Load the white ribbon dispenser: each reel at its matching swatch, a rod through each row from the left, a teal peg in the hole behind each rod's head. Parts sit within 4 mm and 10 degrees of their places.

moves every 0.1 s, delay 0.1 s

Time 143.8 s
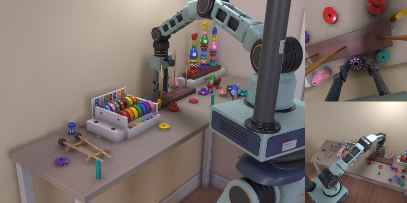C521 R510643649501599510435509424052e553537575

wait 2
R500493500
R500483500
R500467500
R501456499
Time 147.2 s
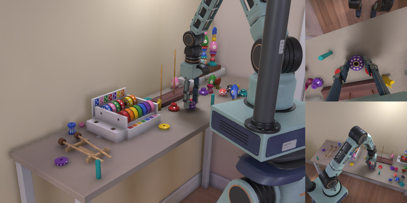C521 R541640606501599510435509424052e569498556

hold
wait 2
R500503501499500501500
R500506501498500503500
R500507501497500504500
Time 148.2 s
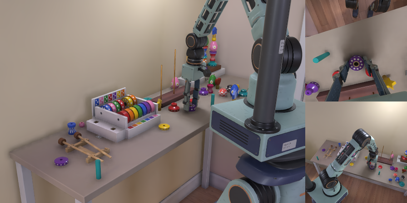C521 R541643606496600506435502424053e573501560

hold
hold
R500499501
R500493501
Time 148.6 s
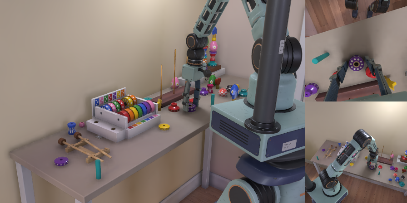C521 R541643606496600505435501424065e574502561

R500488500500500501500
R501489500500497504500
R502494500500492507500
R502496500500489510500
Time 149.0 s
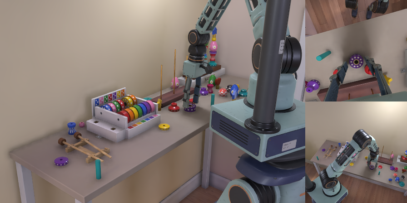C521 R542639606492600505438499422065e577500560

R502497500500487511500
R502497501500487512500
R502497501501487513500
R502496501502487513500
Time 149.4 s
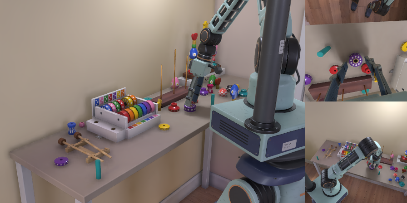C521 R542638607475597502455490411065e594502562

R502496500503487513500
R502497500503487513500
R502497500504487513500
R502497501505488513500
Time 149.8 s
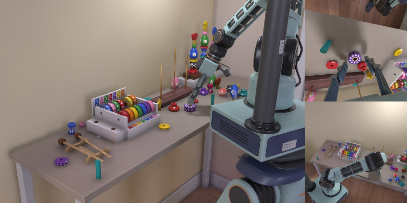C521 R543636607457590499476487404065e615510563

R502497501505488514500
R502498501505488514500
R502499501506489513500
R501501501506490512500e536542492
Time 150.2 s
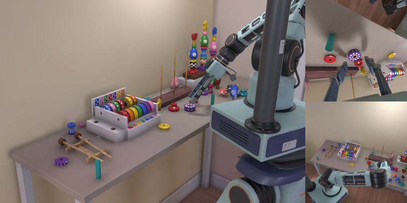C521 R544635607438579496499493400065e638527561

R501503501506492511504
R501504500504495508500
R501503500502497504500
R500501500
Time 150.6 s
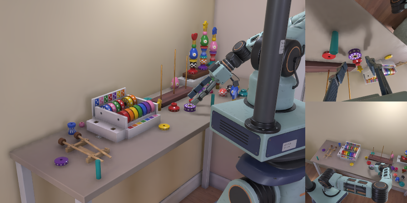C521 R545636608430571494508500400069e647539559

R500501499500499501500
hold
hold
hold
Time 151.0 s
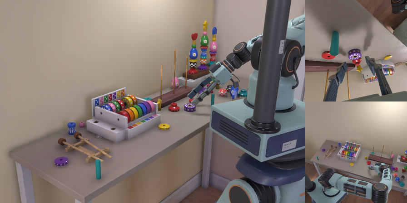C521 R545636607429570494509500400069e648542558

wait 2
R498505500
R497511500500500499500
R497514500
R499514500
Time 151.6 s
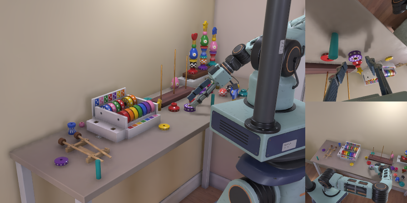C521 R544640607430571494509500400069e647544560

R500512501
R500508501500500500477
R500504500
hold
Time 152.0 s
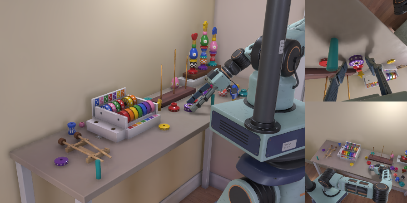C521 R544644608429571493509500400064e646546561

hold
R500500500
hold
hold
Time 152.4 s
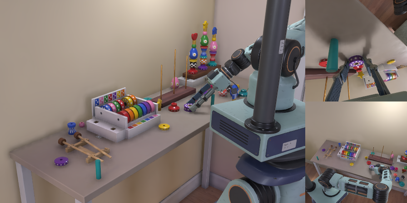C521 R544644608430571493509500400052e647546561

R500492499
R499483499501500500500
R492474496505500497500
R484469492509499493500
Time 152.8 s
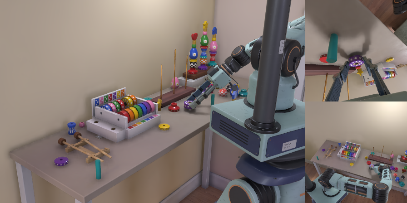C521 R544639607430571495509502400052e647543560

R477470487512498490500
R475473486514497489500
R474477486513497488500
R473479486512497487500
